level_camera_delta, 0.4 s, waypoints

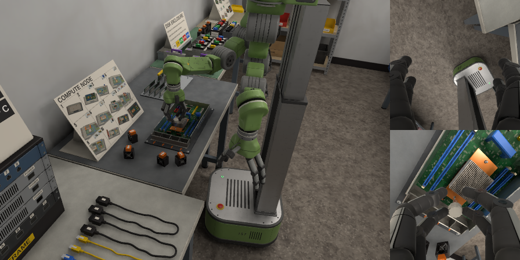R -61 775 1192, 3 100 3, 93 -4 36, 21, tips 18 -18 146, 18 18 146, -18 19 147, -18 -19 147. L 176 685 738, 0 100 0, -73 0 68, 126, tips 18 74 147, 18 -74 147, -18 -74 147, -18 74 147. Base. Camera 863, 2 58 82, 100 -4 0

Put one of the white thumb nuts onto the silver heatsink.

R500516500500500502499t500500501i500501500m500490497r500510497 L500500500 B500500500
